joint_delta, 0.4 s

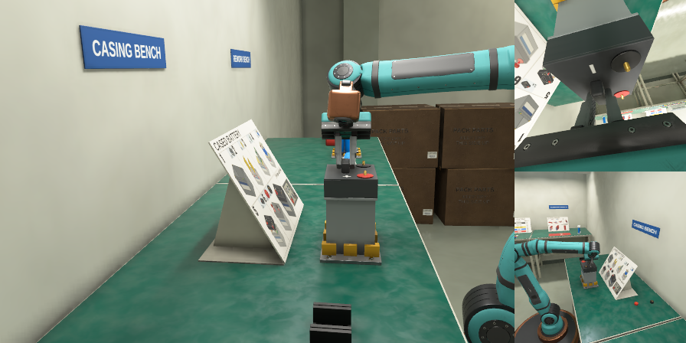R joints 7 -23 116 40 94 -101, 413 98 197, -3 65 -76, -100 -6 0, 18. Camera 351 1092 403, 25 -94 -22, -97 -25 -4

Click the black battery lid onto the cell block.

R498499511498492496482
